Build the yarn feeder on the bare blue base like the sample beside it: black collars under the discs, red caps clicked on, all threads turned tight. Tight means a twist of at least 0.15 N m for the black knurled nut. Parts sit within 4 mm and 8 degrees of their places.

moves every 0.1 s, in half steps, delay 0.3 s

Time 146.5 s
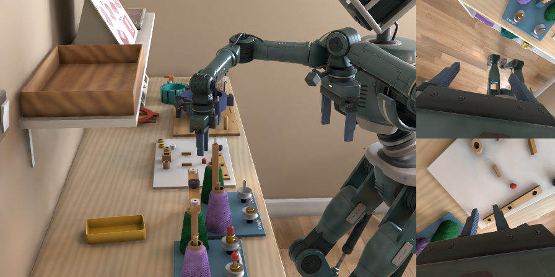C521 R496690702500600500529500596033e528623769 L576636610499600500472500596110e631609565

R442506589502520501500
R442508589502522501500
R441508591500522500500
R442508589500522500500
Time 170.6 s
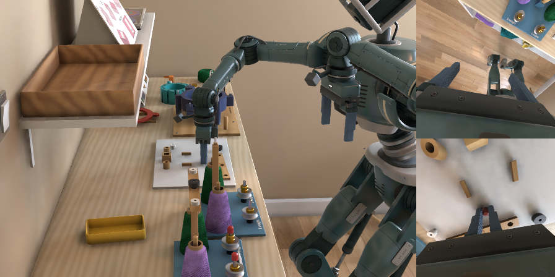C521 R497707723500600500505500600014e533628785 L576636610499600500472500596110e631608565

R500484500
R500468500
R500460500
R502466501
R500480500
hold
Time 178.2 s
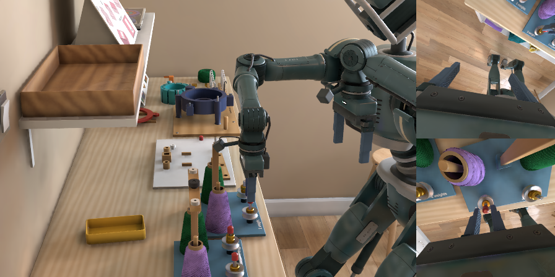C521 R528689624500600500492500600023e530623699 L578636578499600500472500596110e633609534

R500502500500500500477
hold
hold
hold
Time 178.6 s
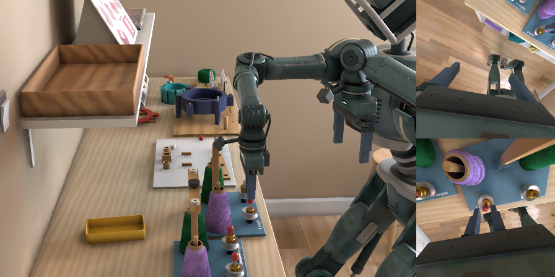C521 R528688624500600500492500600023e530622699 L578636578499600500472500596110e633609534

hold
hold
hold
R500504500
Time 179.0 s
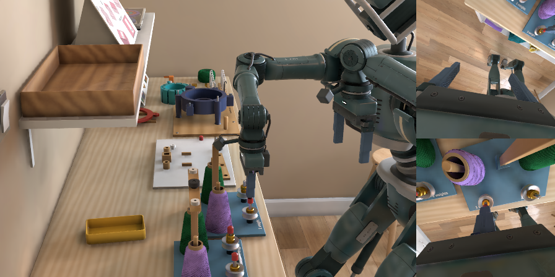C521 R528688625500600500492500600000e530622699 L578636578499600500472500596110e633609534

R500508500
R500512500
R500516500
R500520500
R499524502
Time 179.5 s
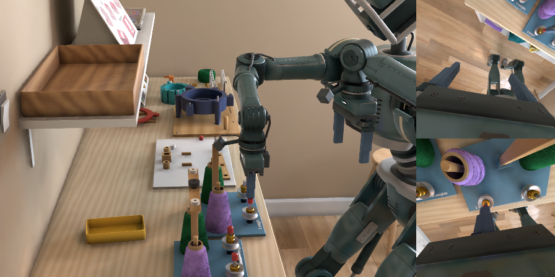C521 R528689625500600500492500600000e530623699 L578636578499600500472500596110e633609534

R500524500
hold
hold
R499500502
R501474507501502498500
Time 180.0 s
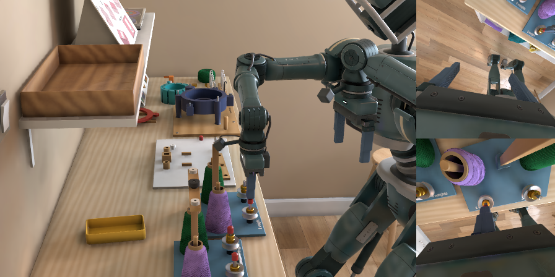C521 R528689625500600499492501600000e530623699 L579636578499600500472500596110e633608534

R507454533500508500500
R513450567500514500528e489462569
R516472591500518500500e489470590
R513494605500520500500e493484604
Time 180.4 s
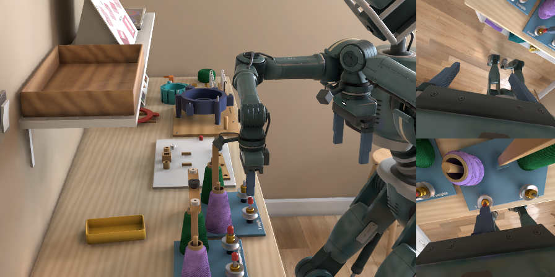C521 R528686626500600500493500600000e530622700 L578636578499600500472500596110e633609534

R506506613500520500500e500494612
R496510614500520500500
R487512614501522498500
R481510613501522498500
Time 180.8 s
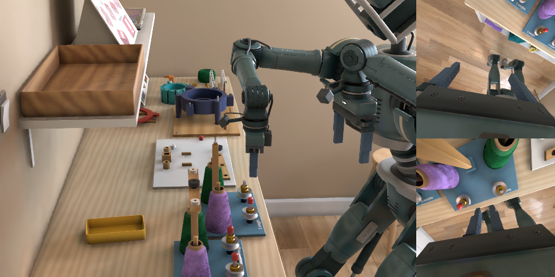C521 R531681646500600500507500600024e528616718 L578636578499600500472500596110e633608534

R475512612501522498500
R471512610501522498500
R470510609502520501500e545508596
R468510608502520501500e550504587
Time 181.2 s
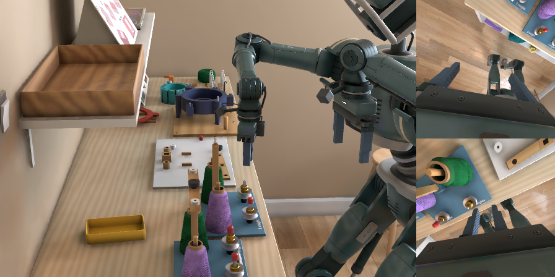C521 R528683670500600499522501597028e531617742 L578636578499600500472500596110e633609534

R466510607500520500500e553506577
R465510609501522498500
R465510609500522500500
R464512606502522501500
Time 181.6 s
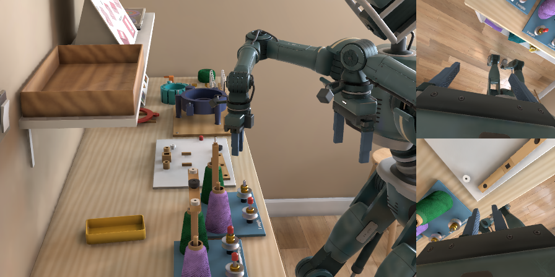C521 R521685693500600500537500593028e541619763 L578636578499600500472500596110e633608534

R464510606502520501500
R463510608501520498500
R466510607500520500500
R466510607500522500500
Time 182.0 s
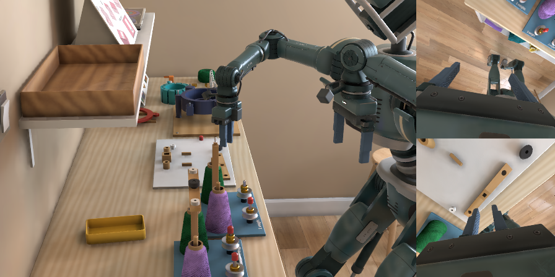C521 R513688716500600500552500586028e553622777 L578636578499600500472500596110e633608534

R466508607502522501500
R464510606502520501500
R464510606500520500500
R465510604500522500500
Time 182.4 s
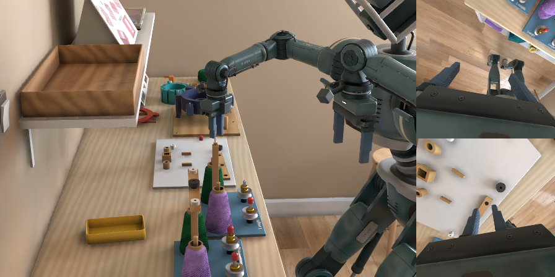C521 R505690740500600499564500576028e563624785 L578636578499600500472500596110e633608534

R467516601500520500500
R470522591502516501500
R480528562502510501500
R487530532e489498494 Le500502500
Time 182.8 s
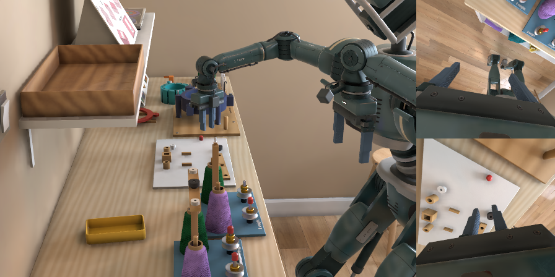C521 R499692760500600499574500567028e568625788 L578636578499600500472500596110e633608534

R494522511500502500500
R496510503
hold
hold
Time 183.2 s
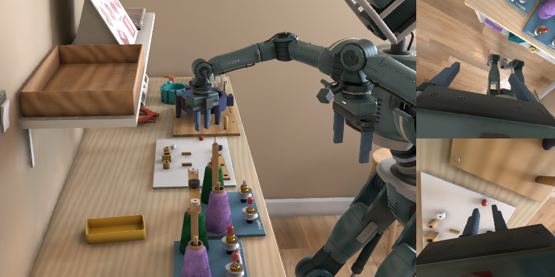C521 R494698774500600500580500561028e566626787 L578636578499600500472500596110e633608534

hold
hold
hold
hold
R497518501
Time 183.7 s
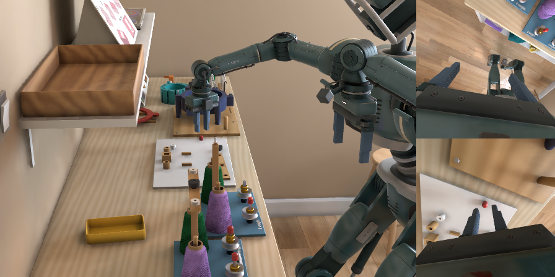C521 R494699774500600500580500560028e566626787 L578636578499600500472500596110e633609534

R496536500
R497540501
R500532500
R500518500
hold
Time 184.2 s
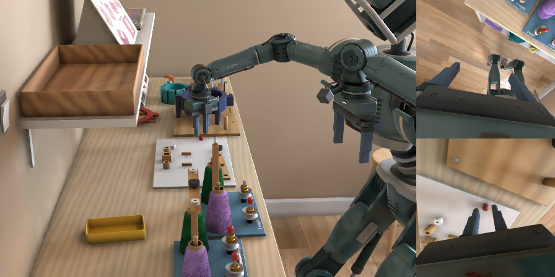C521 R493704774500600500580500560028e565626786 L578636578499600500472500596110e633609534

hold
R500498500502500501480
hold
R500500500500500500500
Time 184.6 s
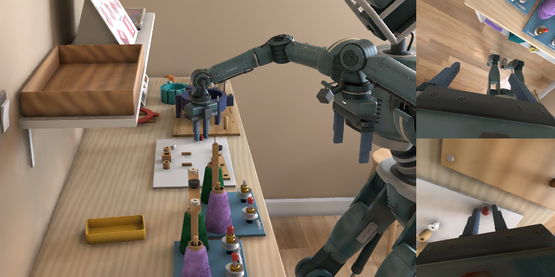C521 R493707774500600500580500560028e563627785 L578636578499600500472500596110e633609534

hold
hold
hold
R501482494
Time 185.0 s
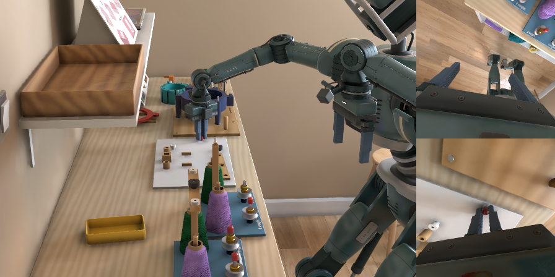C521 R493707774500600500580500560014e564627785 L578636578499600500472500596110e633609534

R503464481500498500500
R513458452500490500500
R521464425500482500500
R526472407500478500500
R526480403500476500500
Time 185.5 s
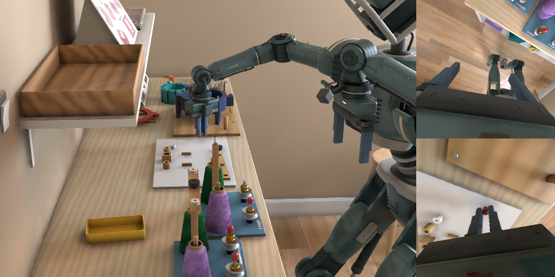C521 R494702771500600500579500561014e565627786 L578636578499600500472500596110e633609534

R526482400500474500500
R527482398498474499500e477490483
R527482398498476499500e470486479
R526484400500476500500
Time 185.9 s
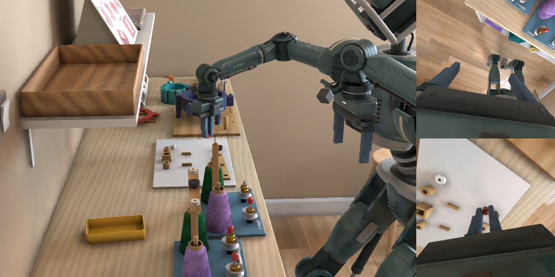C521 R499696751499600500568500574014e565626786 L578636578499600500472500596110e633609534

R527484401501474498500
R527482401500474500500
R527482398498476499500
R527482398498476499500
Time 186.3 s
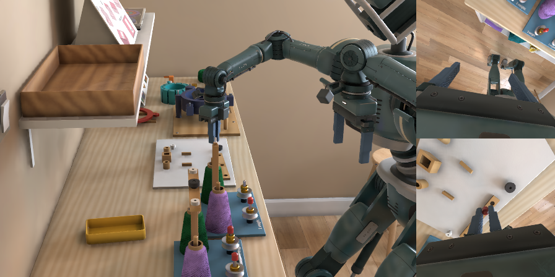C521 R504693732500600500555500584014e559623782 L578636578499600500472500596110e633609534

R526484400500476500500e451482448
R527482401500476500500
R526482400500476500500
R526482400498474499500
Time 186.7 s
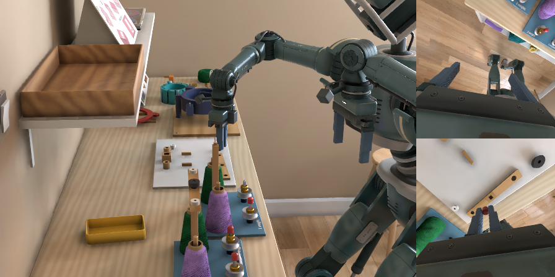C521 R511689708500600500536500593014e549622774 L578636578499600500472500596110e633608534

R527482398498474499500
R527482401500476500500
R528482399500476500500
R526486403500476500500e470484410
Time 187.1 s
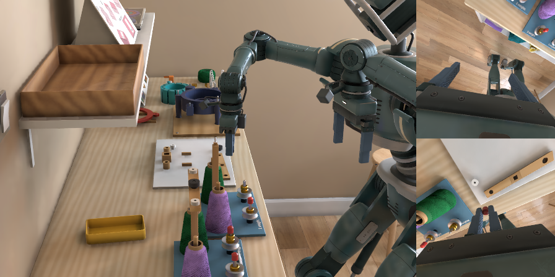C521 R517685686500600500518500598014e539619760 L578636578499600500472500596110e633609534

R525492404500478500500
R522500414497482501500
R516514442497488501500
R507522472
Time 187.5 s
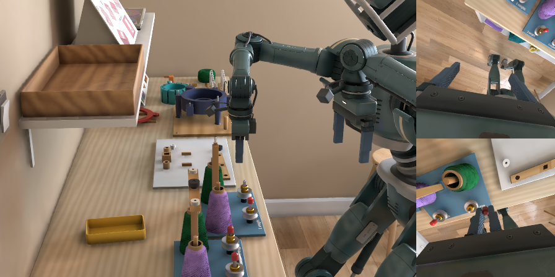C521 R522682668500600501502499600014e531616741 L578636578499600500472500596110e633608534

R501518489
R499510497500500500500
hold
hold
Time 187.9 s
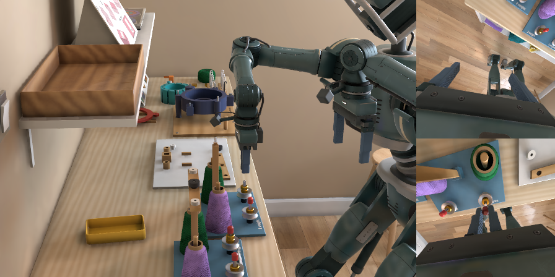C521 R526684654500600500493500600014e528617729 L578636578499600500472500596110e633608534

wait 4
R500502500
hold
hold
hold
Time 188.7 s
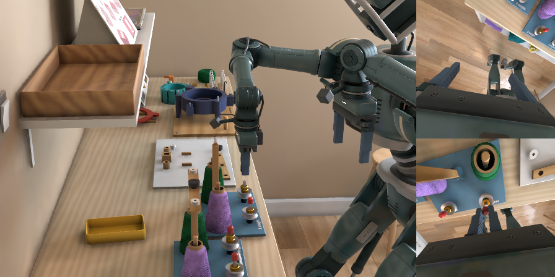C521 R526685654500600500493500600014e528618729 L578636578499600500472500596110e633608534

R500508500
R501518503
R501522503
R500520500
R498520499
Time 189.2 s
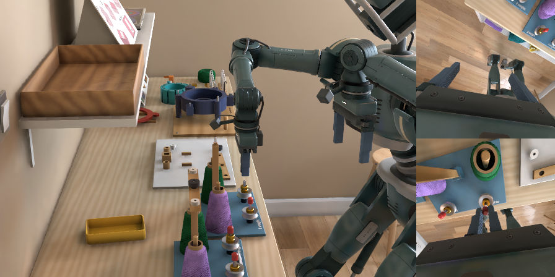C521 R526686654500600500493500600014e528618729 L578636578499600500472500596110e633608534

R500520500
R500512500
hold
hold
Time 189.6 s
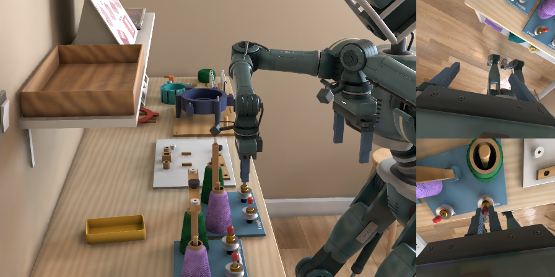C521 R526691654500600500493500600014e528620729 L578636578499600500472500596110e633608534

R500502500500500500510
R500502500500500500509
hold
hold
R500498500
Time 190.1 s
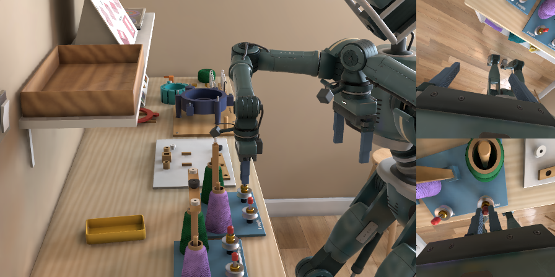C521 R526692654500600500493500600017e528621728 L578636578499600500472500596110e633608534

R500490500
R500482500
R500480500
R500484500
R500492500
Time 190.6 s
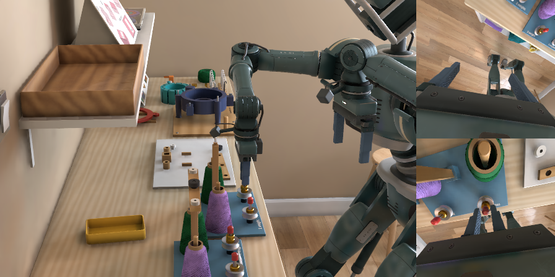C521 R526691654500600500493500600023e528621728 L578636578499600500472500596110e633608534

hold
R500500500500500500477
hold
hold
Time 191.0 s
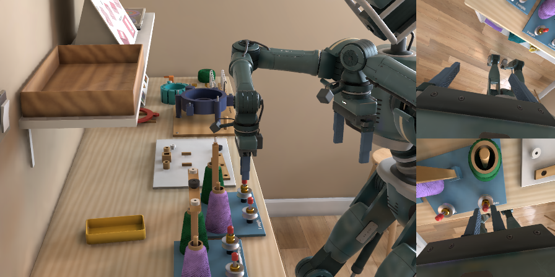C521 R526688654500600500493500600023e528619729 L578636578499600500472500596110e633608534

hold
hold
hold
hold
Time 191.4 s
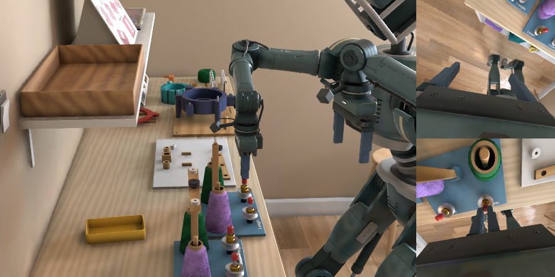C521 R526688655500600500493500600010e528619729 L578636578499600500472500596110e633608534

R500504500
R500510500
R500514500
R500516500
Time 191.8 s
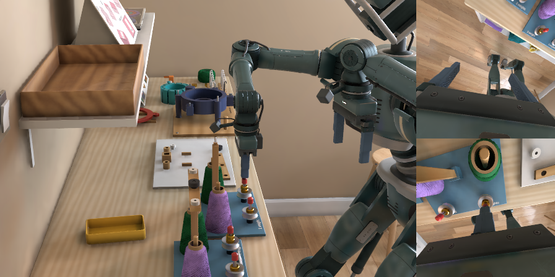C521 R526688655500600500493500600000e528619729 L578636578499600500472500596110e633608534

R500520500
R500524500
R500526500
hold
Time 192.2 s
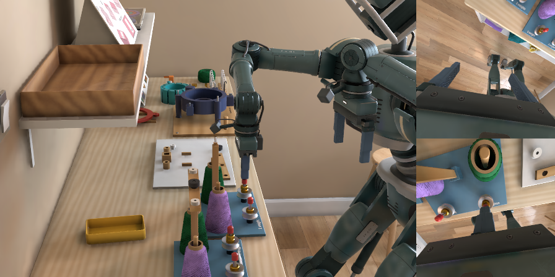C521 R526689654499600500493500600000e528620729 L578636578499600500472500596110e633608534

hold
R499500502
R499478506501502498500
R495464522498514499500
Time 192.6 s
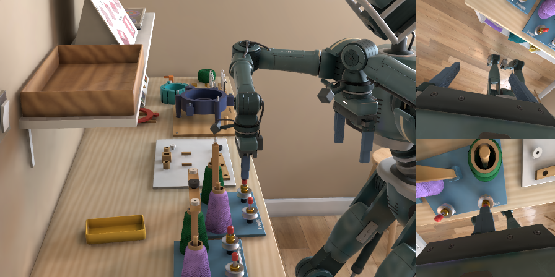C521 R526689654499600500493500600000e528620728 L579636578499600500472500596110e633608534

R491464541498526499537e510474544
R488480551500534500500e511480550
R488494551500536500500
R488502551500538500500
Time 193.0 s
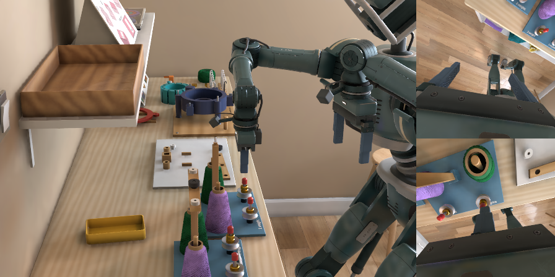C521 R525684658500600500500500600000e528618731 L578636578499600500472500596110e633609534

R486506550500538500500
R487510548500536500500
R489512549500536500500
R489512549500536500500
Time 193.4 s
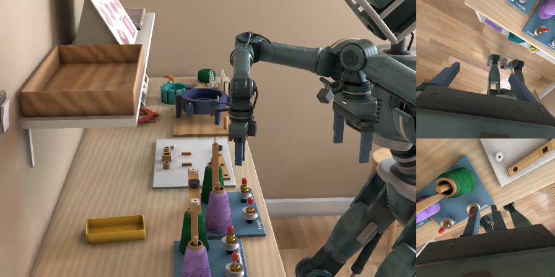C521 R522683669500600499527500596031e531616742 L578636578499600500472500596110e633608534

R489512549500538500500
R487512548500538500500
R487512548500536500500
R487512548501536498500
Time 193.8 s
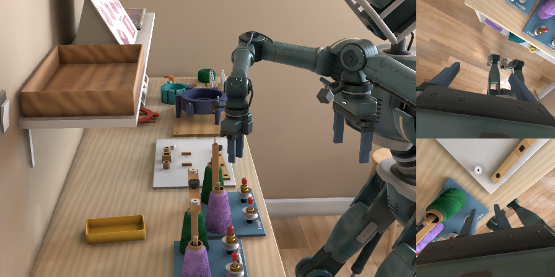C521 R520685679500600499552501586037e534618751 L578636578499600500472500596110e633608534

R488514551501536498500
R489514549500536500500
R489512549500538500500e523502533
R487512548502538501500e522500530
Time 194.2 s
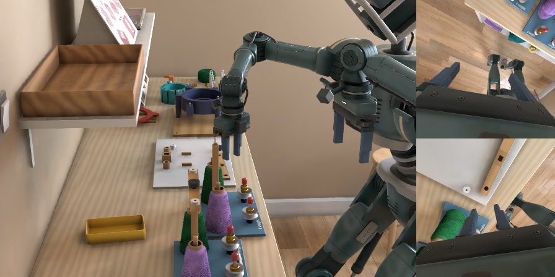C521 R517688689501600499573500568037e538619760 L578636578499600500472500596110e633608534

R487512548502536501500e524502531
R487514548500536500500
R487516548500538500500
R489522549500536500500
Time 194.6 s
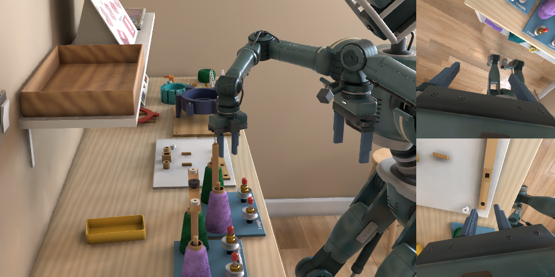C521 R514691700500600500589500545037e543620767 L578636578499600500472500596110e633608534

R489526549500534500500
R490530538500524500500
R495532522500512500500
R497522510
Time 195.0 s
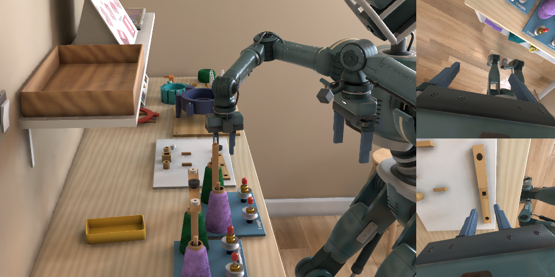C521 R512694709500600500597500523037e548622773 L578636578499600500472500596110e633609534

R498510504
hold
R501502498
hold
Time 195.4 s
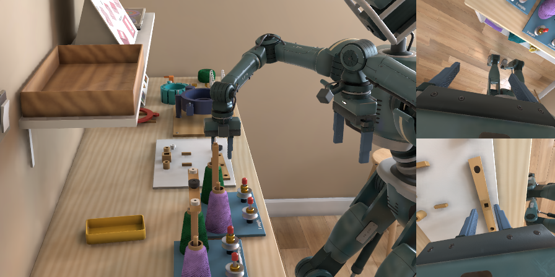C521 R511700715500600500599500511037e551625775 L578636578499600500472500596110e633609534

hold
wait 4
R500516500
R502530501
R502534501
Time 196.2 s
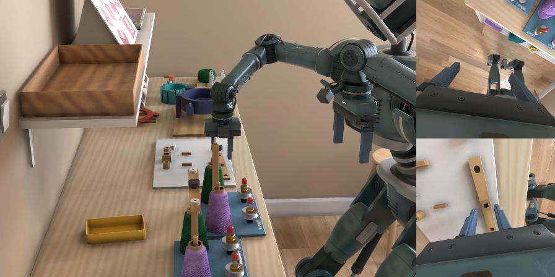C521 R511700715500600500599500511037e551625775 L578636578499600500472500596110e633609534

R502526501
R500514500
R500506500
hold
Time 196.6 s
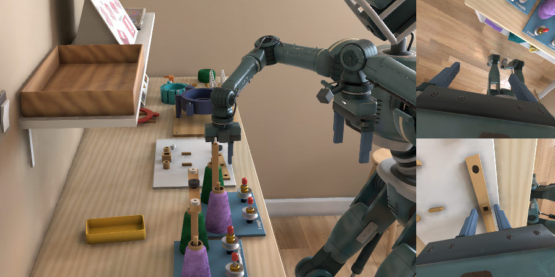C521 R511705715500600500599500511037e550626775 L578636578499600500472500596110e633609534

R500500500502500501478
hold
R500498500500500500500
hold
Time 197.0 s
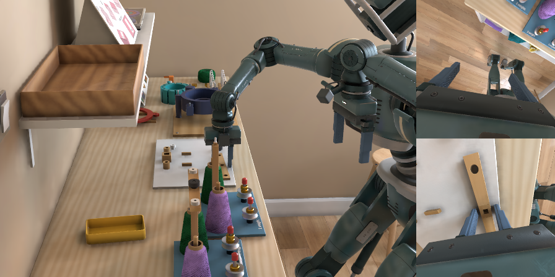C521 R511707715500600500599500511037e550627774 L578636578499600500472500596110e633609534

hold
R500500500
hold
hold
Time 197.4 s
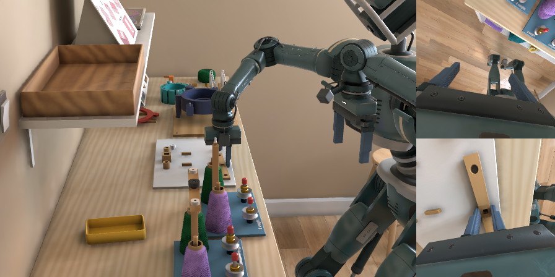C521 R511707715500600500599500511024e550627774 L578636578499600500472500596110e633609534

R500476496
R502450488e502480501
R509430466e491474491
R515420444500502500500e480472478
R517420427e471468466
R519426419
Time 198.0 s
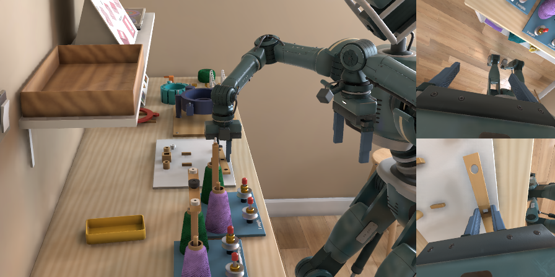C521 R511700713500600500599500511024e550625775 L578636578499600500472500596110e633608534

R521430413
R522434411
R520436410500502500500
R518434409
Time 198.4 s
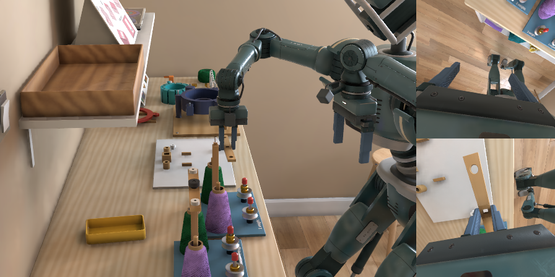C521 R515683697500600500599500510024e544619768 L578636578499600500472500596110e633609534

R514434409e472458423
R510436412498502499500e477458421
R502436410
R495436410
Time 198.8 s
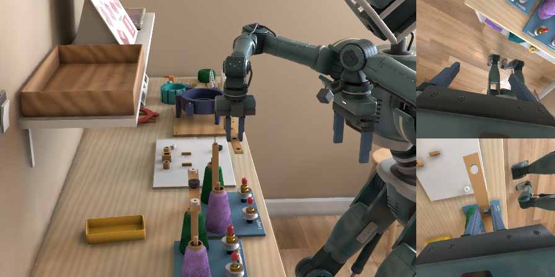C521 R519669678500600500600500509024e536612753 L578636578499600500472500596110e633608534

R483436411
R472438414
R465448419500502500500
R465462426
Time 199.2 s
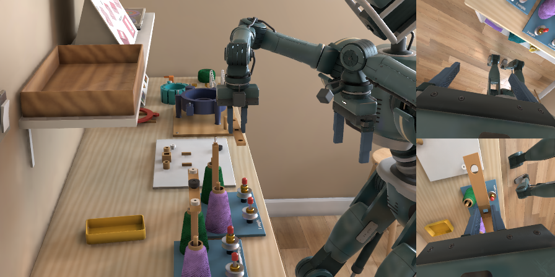C521 R519656658500600500600500508024e532603735 L578636578499600500472500596110e633608534

R473488449
R483510472
R491516491
R497510496
